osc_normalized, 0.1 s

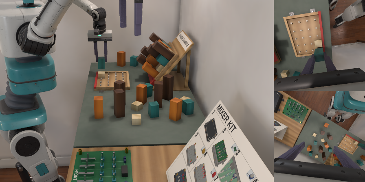R 403 -278 392, 0 0 -100, 0 100 0, 128. L 442 215 106, 5 11 -99, -93 36 0, 37. Camera -79 -1379 675, 38 82 -42, 91 -42 1

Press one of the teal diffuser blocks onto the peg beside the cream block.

[0.000, 0.000, 0.000, 0.000, 0.000, 0.000, -1.00, 0.000, 0.000, -0.031, 0.000, 0.000, 0.000, 1.00]
